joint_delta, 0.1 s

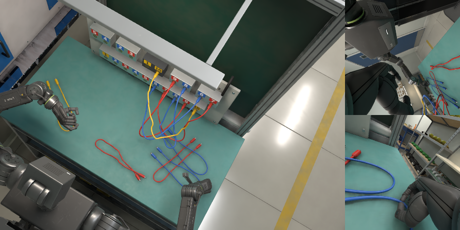R joints 1 66 -14 104 33 -60 75, 489 -453 -3, 14 15 -98, 73 -68 0, 0, tips 15 30 90, 16 44 92, 5 37 60, -8 34 53, -17 33 48. L joints 40 72 -33 125 -40 59 46, 389 133 254, 52 -75 -41, 82 57 0, 24, tips 13 -14 91, 13 -65 91, 5 -37 62, -8 -34 56, -18 -32 50. Torso joints 656. Base. Camera 16 -312 1710, 38 8 -92, 49 -86 13

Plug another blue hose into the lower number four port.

R499500500499501501500501t502515492i503485489m500500498r500500498l500500498 L501499500500499500501500t500500500i500500500m500500500r499500499l500500500 B500500500
